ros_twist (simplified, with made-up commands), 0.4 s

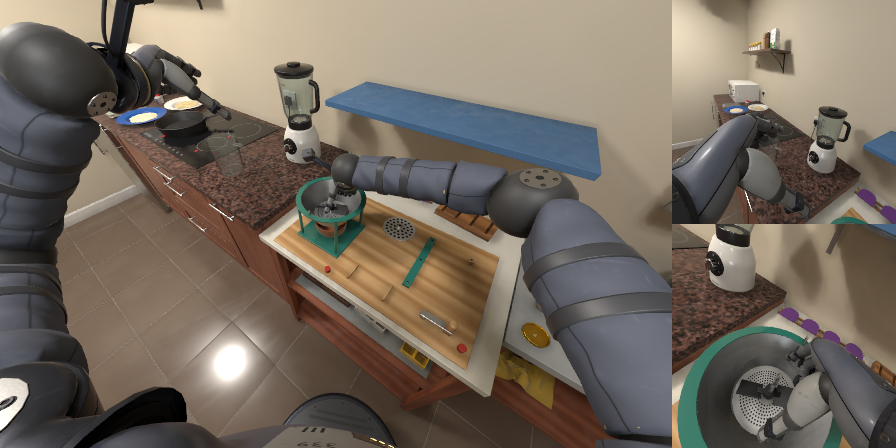R 663 108 1029, 7 30 -95, 98 -21 0, 69, tips 15 -12 123, 15 101 125, 6 43 74, -10 41 66, -22 39 59. L 537 318 1350, 72 -28 -63, -59 -73 -34, 96, tips 15 12 123, 21 -106 124, 4 -106 125, -13 -107 122, -28 -104 102. Base. Camera 129 14 1484, 68 11 -73, 17 -99 0

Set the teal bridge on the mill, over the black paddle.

right_twist: {linear: {x: -0.027, y: -0.075, z: 0.037}, angular: {x: -0.08, y: -0.01, z: 0.32}}
right_gripper: {position: 0.046}
right_thumb: {thumb_x: 0.000, thumb_y: 0.046, thumb_z: -0.006}
right_index: {index_x: -0.001, index_y: -0.037, index_z: 0.003}
right_middle: {middle_x: 0.000, middle_y: 0.000, middle_z: 0.000}
right_ring: {ring_x: 0.000, ring_y: 0.000, ring_z: 0.000}
right_little: {little_x: 0.000, little_y: 0.000, little_z: 0.000}
left_twist: {linear: {x: 0.000, y: 0.000, z: 0.000}, angular: {x: 0.00, y: 0.00, z: 0.00}}
left_gripper: {position: 0.096}
left_thumb: {thumb_x: 0.000, thumb_y: 0.000, thumb_z: 0.000}
left_index: {index_x: 0.000, index_y: 0.000, index_z: 0.000}
left_middle: {middle_x: 0.000, middle_y: 0.000, middle_z: 0.000}
left_ring: {ring_x: 0.000, ring_y: 0.000, ring_z: 0.000}
left_little: {little_x: 0.000, little_y: 0.000, little_z: 0.000}
cmd_vel: {linear: {x: 0.000, y: 0.000}, angular: {z: 0.000}}
